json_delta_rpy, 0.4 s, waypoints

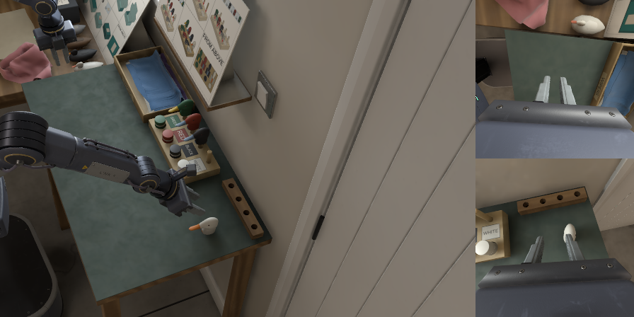R 588 -448 82, 63 -14 -77, -22 -97 0, 41. L 458 180 131, 9 -1 -100, 99 -9 9, 18. Base. Camera 93 -1202 1362, 40 50 -76, 85 -52 11

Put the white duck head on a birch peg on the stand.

{"right": {"position": {"x": -3.6, "y": -36.3, "z": -23.9}, "rotation": {"roll": 0.1, "pitch": 0.1, "yaw": -1.1}}, "left": {"position": {"x": 0.1, "y": -0.1, "z": 0.0}}, "base": {"forward": 0.0, "left": 0.1, "turn_left": 0.0}}
